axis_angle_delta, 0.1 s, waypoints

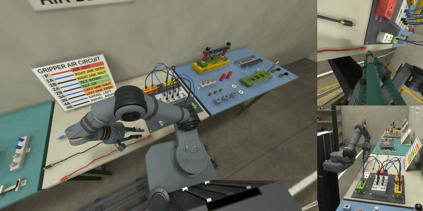R 255 210 110, 15 -65 -75, 90 -23 38, 25. Base. Head -13 55. Camera 10 153 708, 56 -13 -82, -22 -98 0

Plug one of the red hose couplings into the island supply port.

position: -0.6 0.4 -2.6; rotation: 0.97 0.20 -0.12 1.8
base: 0.0 0.0 0.0
head: 0.2 0.0
